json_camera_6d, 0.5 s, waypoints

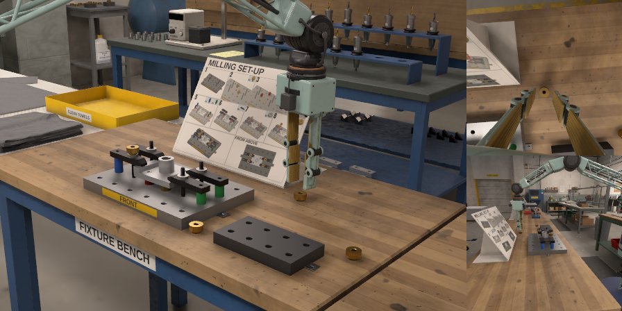R 163 47 1505, -1 95 32, 57 26 -77, 48. Camera 1436, 1 -95 -32
{"arm": {"position": [0.163, 0.047, 1.505], "rotation": [0.818, -0.172, 0.548, 0.575, 0.264, -0.775], "gripper": 0.048}}

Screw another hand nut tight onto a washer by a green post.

{"arm": {"position": [0.163, 0.081, 1.516], "rotation": [0.819, -0.172, 0.548, 0.574, 0.265, -0.775], "gripper": 0.048}}
